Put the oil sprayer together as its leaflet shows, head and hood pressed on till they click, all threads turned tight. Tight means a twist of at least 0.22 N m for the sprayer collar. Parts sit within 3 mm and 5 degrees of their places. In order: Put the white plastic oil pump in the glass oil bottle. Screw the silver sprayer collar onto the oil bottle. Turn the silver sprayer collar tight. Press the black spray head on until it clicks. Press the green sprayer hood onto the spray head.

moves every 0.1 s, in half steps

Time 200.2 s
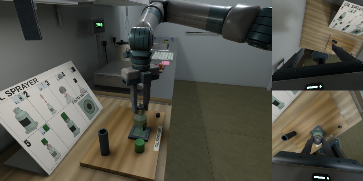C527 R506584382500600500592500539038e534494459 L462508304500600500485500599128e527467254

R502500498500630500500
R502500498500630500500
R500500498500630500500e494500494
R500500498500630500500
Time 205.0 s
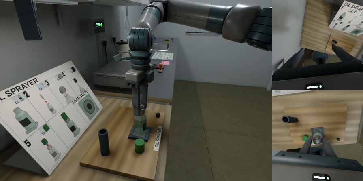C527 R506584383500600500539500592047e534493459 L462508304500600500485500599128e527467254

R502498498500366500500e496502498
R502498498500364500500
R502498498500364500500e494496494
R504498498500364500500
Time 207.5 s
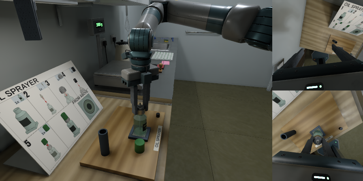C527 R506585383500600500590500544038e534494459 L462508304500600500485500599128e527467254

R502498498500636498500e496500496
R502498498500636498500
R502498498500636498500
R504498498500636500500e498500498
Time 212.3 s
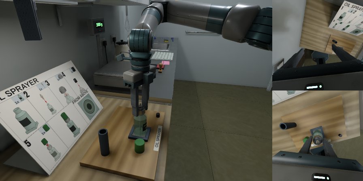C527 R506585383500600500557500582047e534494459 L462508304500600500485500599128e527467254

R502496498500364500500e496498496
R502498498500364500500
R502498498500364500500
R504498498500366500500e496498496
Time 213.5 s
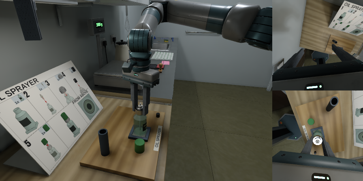C527 R506585383501600500421501561038e534494459 L462508304500600500485500599128e527467254

R502496498500502502490
R502496498502508502490
R502498498502544500490
R502498498502588500500e496500498
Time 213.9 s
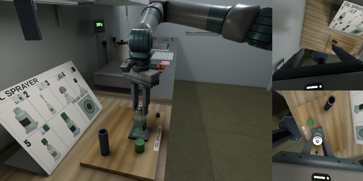C527 R506585383500600500430500572038e534494459 L462508304500600500485500599128e527467254

R502498500500620500500
R502498500500632500500e498498496
R502498500500634500500
R502498498502636500500
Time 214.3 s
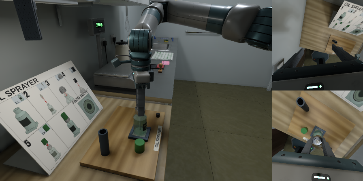C527 R506585383500600499500501600038e534494459 L462508304500600500485500599128e527467254

R504498498502636500500e494500494
R504498498502636500500
R504498498500634500500
R502498498500634498500e498500500
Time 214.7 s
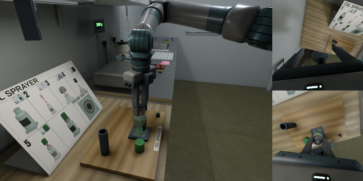C527 R506585383499600500565500576038e534494459 L462508304500600500485500599128e527467254

R502498498500636498500
R502498498500636498500
R504498498500636498500e496502496
R504498498500636500500
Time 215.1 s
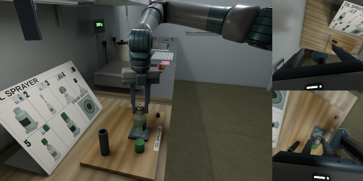C527 R506585383500600500600500495038e534494459 L462508304500600500485500599128e527467254

R504498498500636500500e498498498
R504498498500636500500
R504498498500634498500
R502498498500634498500e498502500
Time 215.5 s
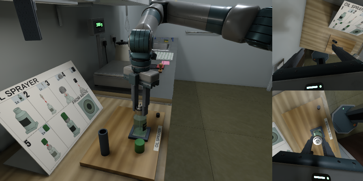C527 R506585383500600500573500432038e534494459 L462508304500600500485500599128e527467254

R502498498500636500500
R504498496500636500500e496498496
R504498496500636500500
R502498498500634500500e496500496
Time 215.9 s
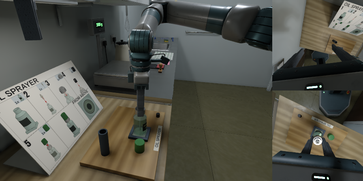C527 R506586383500600501491501400038e534494459 L462508304500600500485500599128e527467254

R502498498500636500500
R502498498500636500500
R502498498500636500500e498504498
R502498498500634500500
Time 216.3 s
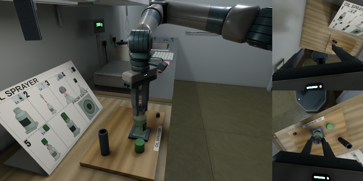C527 R506586383500600500422501438038e534495459 L462508304500600500485500599128e527467254

R502498498500636500500e498500498
R502498498500628502500
R502498498500590502500
R502498498500548502500
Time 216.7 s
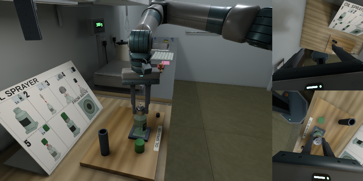C527 R506586383500600500400500500038e534495459 L462508304500600500485500599128e527467254

hold
hold
hold
R502498498500500500510
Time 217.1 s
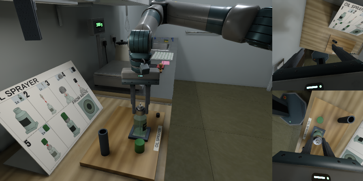C527 R506586383500600500400500504041e534496460 L462508304500600500485500599128e527467254

R502498498500500500509
hold
hold
R502496498500492502500
R502496498500454502500e496496494
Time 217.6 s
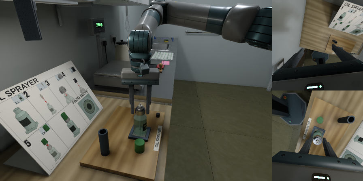C527 R506586383501600500400501503047e534496460 L462508304500600500485500599128e527467254

R502498498500412502500
R502498498500380500500e496496496
R504498498500368500500
R502498498500366500500e496496496
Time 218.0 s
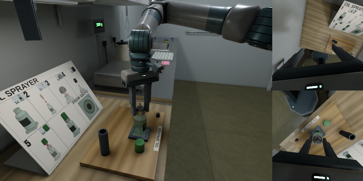C527 R506586383500600500416500446047e534495459 L462508304500600500485500599128e527467254

R504498498500364500500
R502498498500364502500
R502498498500364502500e498498498
R502498498500366500500
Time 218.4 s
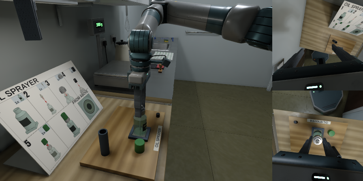C527 R506586383500600500472500404047e534495459 L462508304500600500485500599128e527467254

R502498498500366500500
R502498498500366500500e496498496
R502498498500364500500
R504498498500364500500
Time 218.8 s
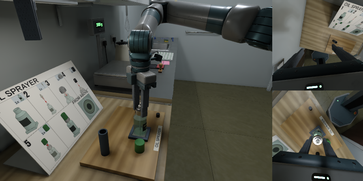C527 R506586383500600500549500413047e534494459 L462508304500600500485500599128e527467254

R504496498498364500500e500500500
R504498498498366500500
R502498498498366500500e500496500
R502498498500366502500
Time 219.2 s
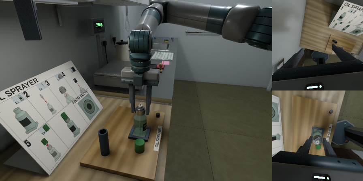C527 R506586383500600500599500485047e534494459 L462508304500600500485500599128e527467254

R502496498500364502500
R502496498500364500500e494498494
R502498500500364500500
R502498500500366500500
